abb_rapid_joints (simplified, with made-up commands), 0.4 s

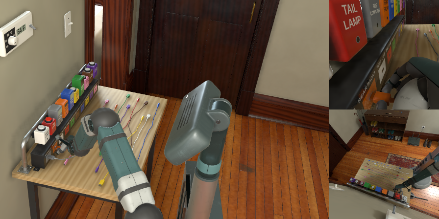R joints 58 55 91 -21 61, 478 -588 29, 69 -13 -71, -22 -97 -4, 5, tips 17 33 106, 19 60 108, 6 45 64. Torso joints 622. Base. Camera 95 799 1216, -4 -83 -55, -99 -2 11
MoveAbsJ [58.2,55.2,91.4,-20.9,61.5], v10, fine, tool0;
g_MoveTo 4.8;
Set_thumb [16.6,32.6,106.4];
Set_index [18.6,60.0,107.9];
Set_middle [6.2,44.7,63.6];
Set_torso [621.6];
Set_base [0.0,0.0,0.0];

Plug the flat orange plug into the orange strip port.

MoveAbsJ [57.5,56.2,90.4,-22.3,61.5], v20, fine, tool0;
g_MoveTo 0.0;
Set_thumb [20.4,56.5,91.3];
Set_index [23.4,37.1,90.8];
Set_middle [6.2,44.7,62.5];
Set_base [-0.1,0.0,0.0];
